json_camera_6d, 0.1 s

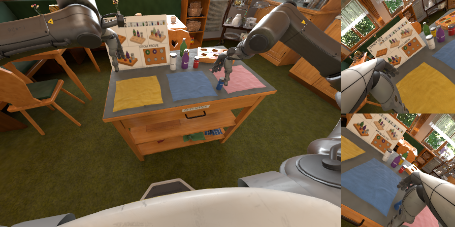R 238 -182 553, 0 62 78, -17 -77 61, 95, tips 10 -5 134, 25 106 136, 6 107 135, -11 107 131. L -223 -227 495, 0 62 79, 17 77 -61, 95, tips 10 4 134, 25 -106 136, 6 -107 135, -11 -108 131. Base. Camera 1253, 0 -62 -79
{"right": {"position": [0.238, -0.182, 0.553], "rotation": [-0.985, 0.135, -0.110, -0.174, -0.772, 0.611], "gripper": 0.095, "thumb": [0.010, -0.005, 0.134], "index": [0.025, 0.106, 0.136], "middle": [0.006, 0.107, 0.135], "ring": [-0.011, 0.107, 0.131]}, "left": {"position": [-0.223, -0.227, 0.495], "rotation": [0.986, -0.131, 0.104, 0.167, 0.775, -0.610], "gripper": 0.095, "thumb": [0.010, 0.004, 0.134], "index": [0.025, -0.106, 0.136], "middle": [0.006, -0.107, 0.135], "ring": [-0.011, -0.108, 0.131]}, "base": [0.000, 0.000, 0.000]}

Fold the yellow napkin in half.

{"right": {"position": [0.197, -0.187, 0.557], "rotation": [-0.984, 0.141, -0.112, -0.180, -0.774, 0.607], "gripper": 0.078, "thumb": [0.011, 0.005, 0.134], "index": [0.025, 0.096, 0.135], "middle": [0.006, 0.097, 0.135], "ring": [-0.011, 0.097, 0.131]}, "left": {"position": [-0.240, -0.220, 0.508], "rotation": [0.986, -0.132, 0.103, 0.167, 0.773, -0.611], "gripper": 0.077, "thumb": [0.012, -0.006, 0.134], "index": [0.025, -0.096, 0.136], "middle": [0.006, -0.097, 0.135], "ring": [-0.011, -0.097, 0.131]}, "base": [0.000, 0.000, 0.000]}
